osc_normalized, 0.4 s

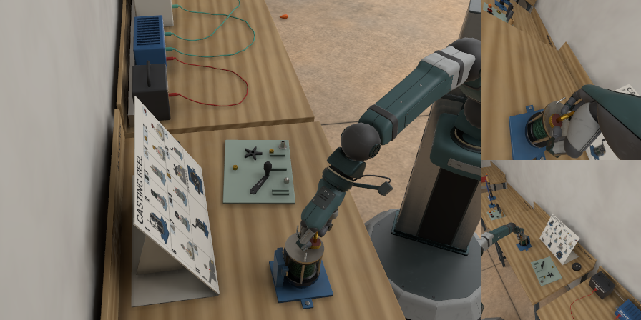R 695 -316 126, 0 -6 -100, 92 -40 3, 17, tips 17 24 106, 17 68 108, 7 44 66. Base. Camera 1394 -198 969, -69 -28 -66, -38 92 0

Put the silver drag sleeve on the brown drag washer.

[-0.084, -0.042, 0.361, -0.049, -0.076, -0.029, 0.65, 0.000, 0.000, 0.000, 0.001, 0.006, 0.000, 0.000, -0.005, 0.030, 0.000, 0.000, 0.000]
